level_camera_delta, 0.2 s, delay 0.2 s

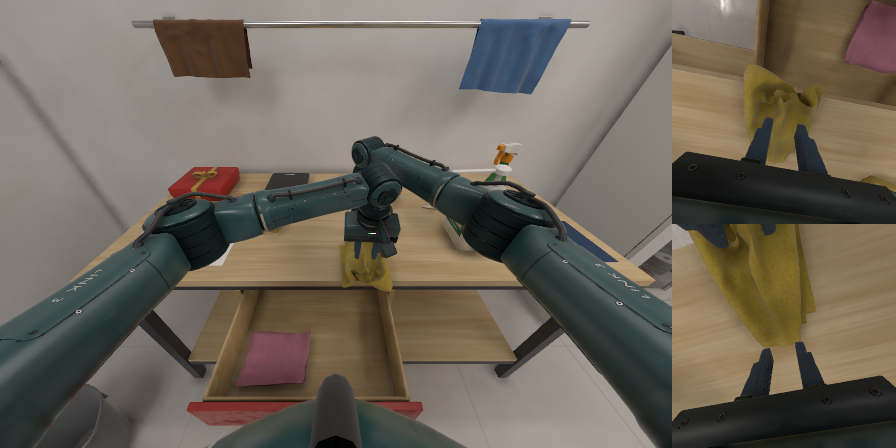R 71 392 512, -1 100 7, -100 -1 3, 30. L 72 390 385, -1 98 18, -100 -2 4, 30. Base. Head 0 38. Camera 1216, 0 62 79, 100 0 0

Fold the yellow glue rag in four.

R525480481510528506500 L482487486509528509500
